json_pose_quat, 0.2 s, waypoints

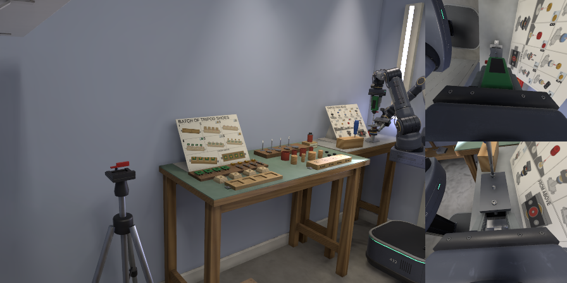R 440 -126 90, -3 81 -58, 100 3 0, 39. L 437 -65 287, 0 1 -100, 100 2 0, 42. Base. Camera -901 2296 548, 81 -54 -23, -55 -84 2
{"right": {"position": [0.440, -0.126, 0.090], "rotation": [0.329, -0.618, -0.639, -0.318], "gripper": 0.039}, "left": {"position": [0.437, -0.065, 0.287], "rotation": [0.001, -0.701, -0.713, -0.003], "gripper": 0.042}, "base": [0.000, 0.000, 0.000]}

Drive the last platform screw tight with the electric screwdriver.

{"right": {"rotation": [0.333, -0.616, -0.638, -0.322], "gripper": 0.029}, "left": {"position": [0.438, -0.065, 0.280], "rotation": [0.000, -0.702, -0.713, -0.001], "gripper": 0.030}, "base": [0.000, -0.001, 0.000]}
